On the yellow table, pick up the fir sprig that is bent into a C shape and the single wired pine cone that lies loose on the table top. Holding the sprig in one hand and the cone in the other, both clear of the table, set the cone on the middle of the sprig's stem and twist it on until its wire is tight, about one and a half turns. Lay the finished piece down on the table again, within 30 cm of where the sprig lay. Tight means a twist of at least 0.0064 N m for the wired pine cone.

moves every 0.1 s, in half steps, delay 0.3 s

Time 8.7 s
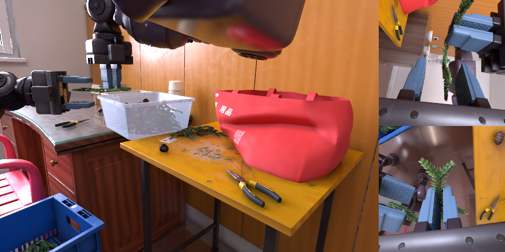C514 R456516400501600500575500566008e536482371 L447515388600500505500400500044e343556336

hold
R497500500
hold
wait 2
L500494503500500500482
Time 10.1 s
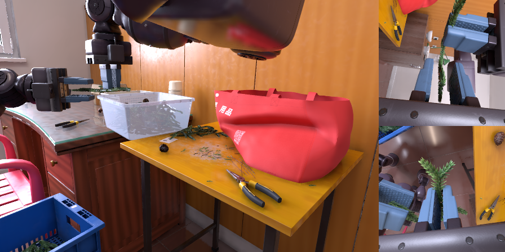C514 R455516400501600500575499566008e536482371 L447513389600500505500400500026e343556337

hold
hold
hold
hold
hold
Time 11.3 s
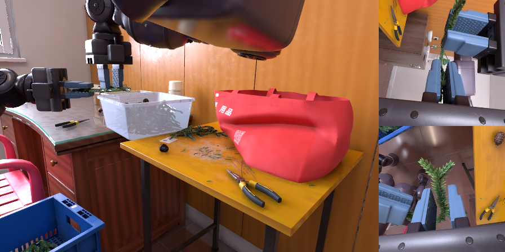C514 R455516400501600500575499566032e536482371 L447513389600500505500400500008e343556337

R507464493
R514444483e515456493
R525438471e528436483
R525452471e528448480
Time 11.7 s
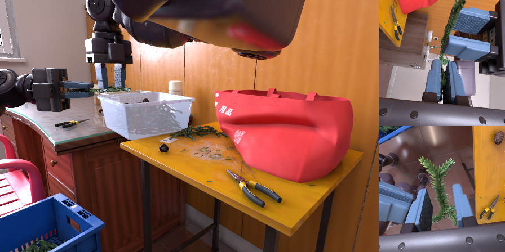C514 R456513399501600500575499566032e536481371 L447513389600500505500400500008e343556337

R515478484e515476487 L501502499
R504496496
hold
L500498500
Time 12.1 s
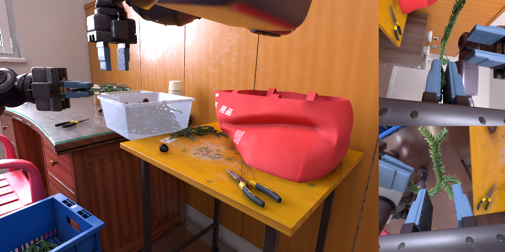C514 R460503395501600501575499566032e541471368 L447513388600500505500400500008e343555337

hold
R501502504500500500514
R512506520
R525512541
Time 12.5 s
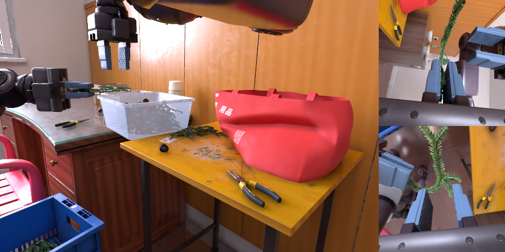C514 R460503395501600500575499566032e541471367 L447513388600500505500400500008e343555337

R541524564500498500500
R552536581500494500500
R557552588500492500500
R555566587500492500500
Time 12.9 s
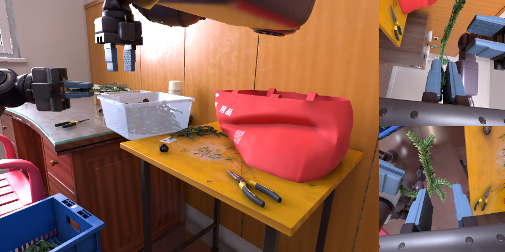C514 R464506402501600500575499566043e542472366 L447513388600500505500400500008e343555337

R549584578501492499500
R544596567503492500500
R533608555503492500500e494540500
R528614543501494501500
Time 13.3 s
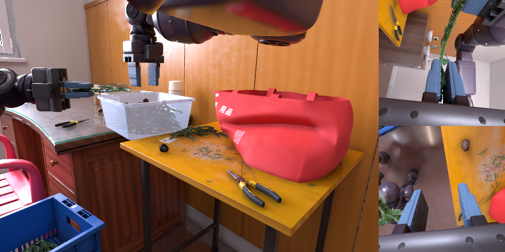C514 R476519419501600499571500570046e543478365 L447513388600500505500400500008e343555337

R520616534500494500500
R515610525
R510592518
R507568513
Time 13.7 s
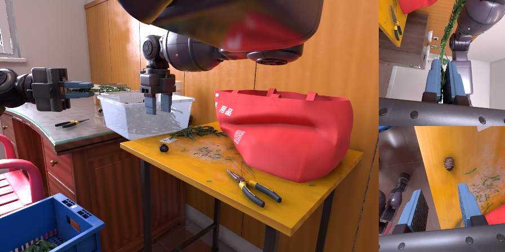C514 R481538427500600500568500573046e542485365 L447513388600500505500400500008e343555337

R503536508
R501514504
hold
hold
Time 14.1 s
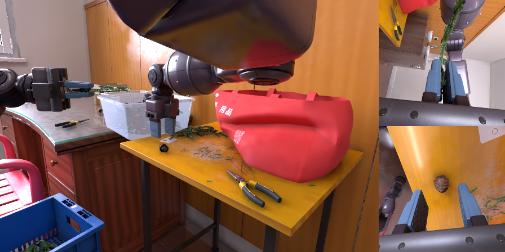C514 R484555431500600500567500574046e539494366 L447513388600500505500400500008e343555337

R499514496500502500500
R498528493500504500500
R498540493500504500500
R500540497e496514499
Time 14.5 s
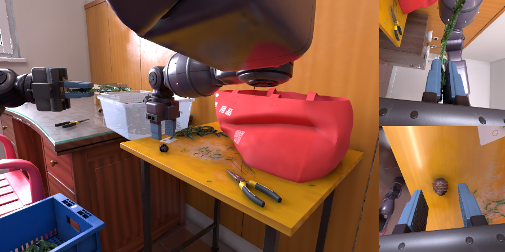C514 R484557431501600500567500574046e538495365 L447513388600500505500400500008e343555337

R499534499500502500500e496510501
R500524500
R500514500
hold
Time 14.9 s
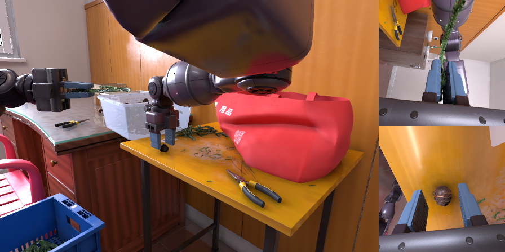C514 R484564430501600500569500573046e538498365 L447513388600500505500400500008e343555337

hold
hold
R500502500500500500476
hold
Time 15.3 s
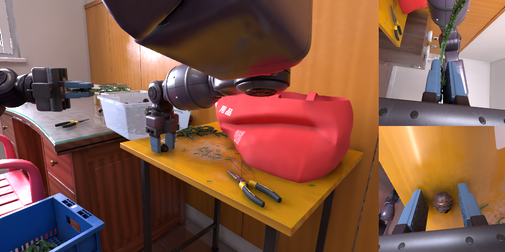C514 R484566430501600500569500572046e537499365 L447513388600500505500400500008e343556337

hold
hold
hold
hold
R500496500
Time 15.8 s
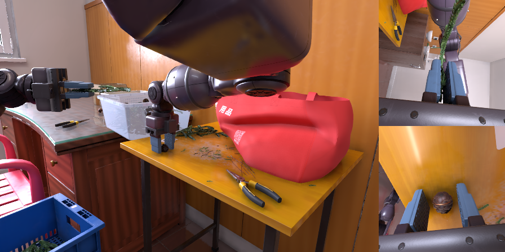C514 R484566430501600500569500572028e537499365 L447513388600500505500400500008e343556337

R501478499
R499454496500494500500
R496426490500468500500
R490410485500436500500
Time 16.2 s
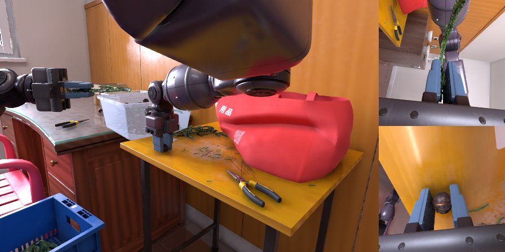C514 R484565430501600500569500572025e538498365 L447513389600500505500400500008e343556337

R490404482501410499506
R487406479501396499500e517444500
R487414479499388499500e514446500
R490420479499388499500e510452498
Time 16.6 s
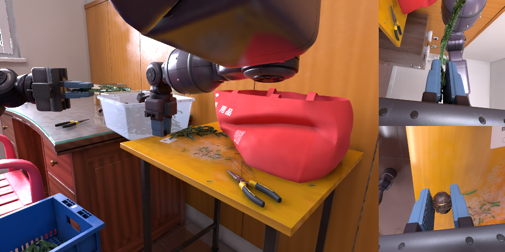C514 R482548427500600501537499593026e541490365 L447513388600500505500400500008e343556337

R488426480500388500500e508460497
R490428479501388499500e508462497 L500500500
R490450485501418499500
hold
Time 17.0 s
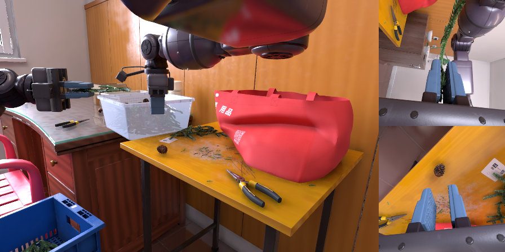C514 R480531423500600501460499592022e544480364 L447513388600500505500400500008e343555337

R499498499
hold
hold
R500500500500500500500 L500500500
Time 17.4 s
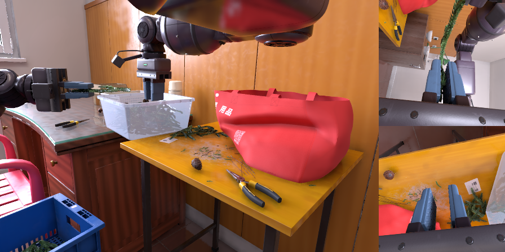C514 R478525421500600501430499572022e544477364 L447513389600500505500400500008e343556337

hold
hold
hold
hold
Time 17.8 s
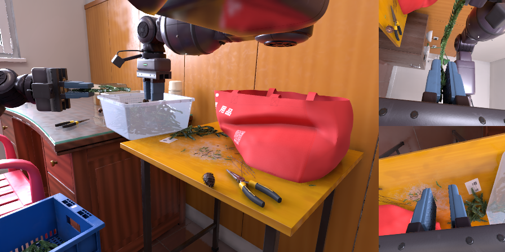C514 R478525421500600501430499572022e544477364 L447513389600500505500400500008e343556337

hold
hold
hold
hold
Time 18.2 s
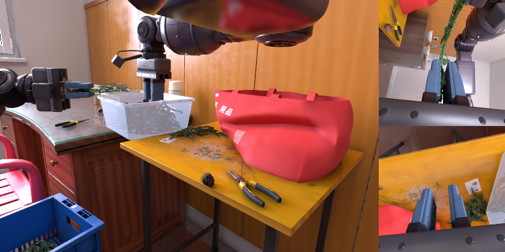C514 R478525421500600501430499572022e544477364 L447513389600500505500400500008e343556337

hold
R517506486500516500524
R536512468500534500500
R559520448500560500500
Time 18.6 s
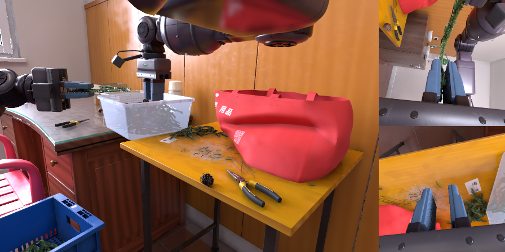C514 R478525421500600501430499572022e544477364 L447513389600500505500400500008e343556337

R568526438499582501500
R571532432499598501500
R570536434499606501500
R565540432499608501500e547476428
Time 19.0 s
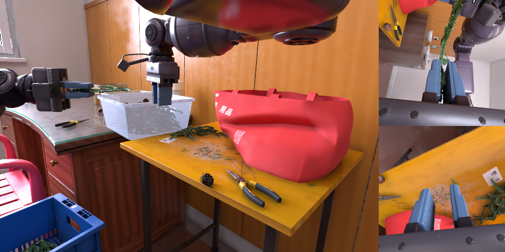C514 R488528412500600501462499593040e553476355 L447513389600500505500400500008e343556337

R561544431499608501500
R557550430499608501500
R555560426497606503500
R550568426499586501500
